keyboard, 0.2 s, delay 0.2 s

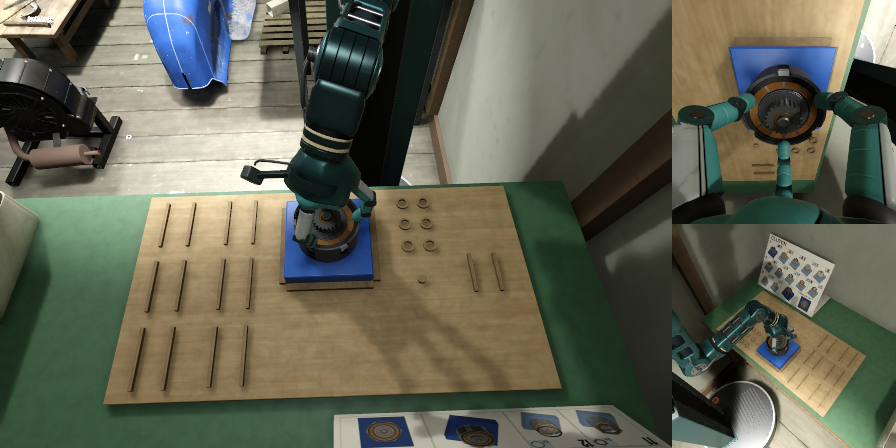R -23 510 281, 1 100 1, 47 -2 88, 79, tips 0 -46 152, 42 24 153, -43 25 153. Base. Camera 1450, -1 89 46, 100 1 0

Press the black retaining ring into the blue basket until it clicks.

> z69 thumb 0 -12 -3 index 9 5 -3 middle -9 5 -2
